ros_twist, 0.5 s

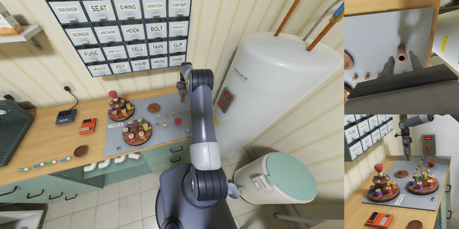R 688 -90 84, 0 -1 -100, 26 -97 1, 42. Base. Camera 23 144 700, 61 -13 -78, -20 -98 1

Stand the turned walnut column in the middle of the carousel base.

twist: {linear: {x: -0.002, y: 0.001, z: 0.004}, angular: {x: 0.00, y: 0.01, z: 0.01}}
gripper: {position: 0.000}
cmd_vel: {linear: {x: 0.000, y: 0.000}, angular: {z: 0.000}}
